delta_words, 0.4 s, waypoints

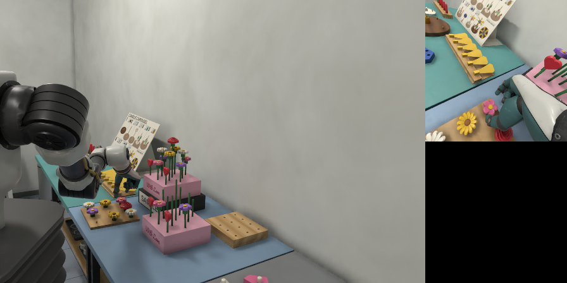R -332 523 1329, -24 97 10, 40 0 92, 33, tips 15 14 125, 15 80 125, 7 44 74, -10 40 66, -21 39 60. Base. Camera 587, 1 22 98, 100 -5 0

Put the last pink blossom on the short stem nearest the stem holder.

R down 16 near 2 open 1t500499500i500500500m500500500r500500500l500500500 B500500500
